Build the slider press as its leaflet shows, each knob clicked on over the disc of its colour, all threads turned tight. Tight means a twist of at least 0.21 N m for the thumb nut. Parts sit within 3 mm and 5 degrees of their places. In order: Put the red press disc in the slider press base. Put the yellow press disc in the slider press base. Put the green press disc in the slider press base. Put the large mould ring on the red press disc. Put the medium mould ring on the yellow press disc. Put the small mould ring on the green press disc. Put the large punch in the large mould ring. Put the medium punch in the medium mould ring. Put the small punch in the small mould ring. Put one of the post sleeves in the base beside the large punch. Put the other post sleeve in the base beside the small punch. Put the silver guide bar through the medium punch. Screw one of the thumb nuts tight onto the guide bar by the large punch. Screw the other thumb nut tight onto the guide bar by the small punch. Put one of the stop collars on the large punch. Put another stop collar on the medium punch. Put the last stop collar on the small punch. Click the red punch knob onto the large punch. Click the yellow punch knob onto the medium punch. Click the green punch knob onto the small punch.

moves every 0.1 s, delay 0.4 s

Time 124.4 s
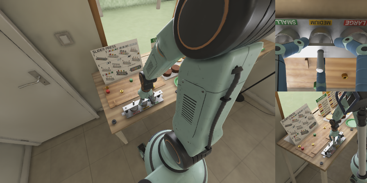C555 R513647334498600504400498503048t500465647i531519646m478513648e531511289 E470555

Rt500499500m501499500
Ri501501500m499500500
Rt500498500i502503500m498501500
Rt500495500i504504500m497502499
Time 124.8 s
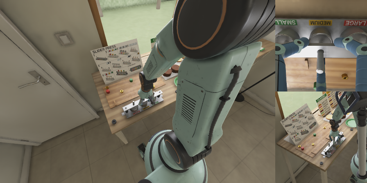C555 R513648334498600504400498503048t500465647i531519646m478513648e531511289 E470555

Rt500484499i515509500m479513497
Rt500485499i513507500m482511498
Rt500494500i507503500m487508499
Rt500501500i499498500m497502499
Rt500503501
